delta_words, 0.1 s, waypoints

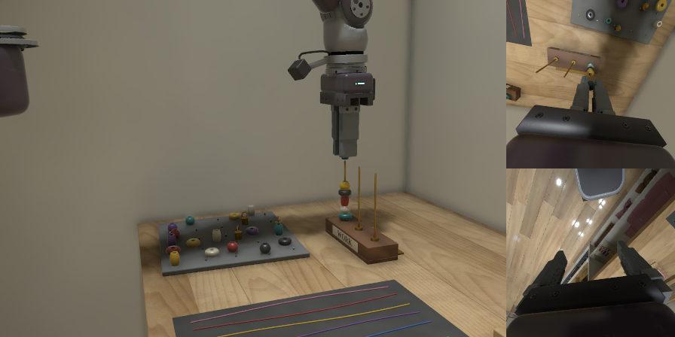R -231 70 127, 0 100 0, 49 0 87, 94. L 147 139 763, -1 100 -1, -27 0 96, 13. Base. Camera 291, -1 21 98, 100 4 0

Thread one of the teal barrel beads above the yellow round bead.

R left 1 tipaway 0 L left 1 down 9 cw 1 close 13 B500500499
